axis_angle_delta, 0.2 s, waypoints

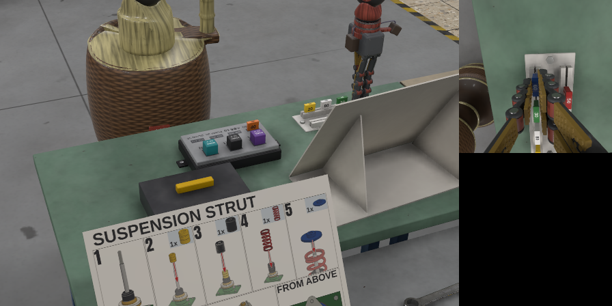R 444 492 865, -1 0 -100, 99 14 -1, 8. Camera 1930 -206 1745, -81 19 -55, 23 97 0

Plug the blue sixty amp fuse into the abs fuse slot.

position: 0.0 0.0 0.5; rotation: 0.39 -0.08 -0.92 0.3; gripper: 0.0
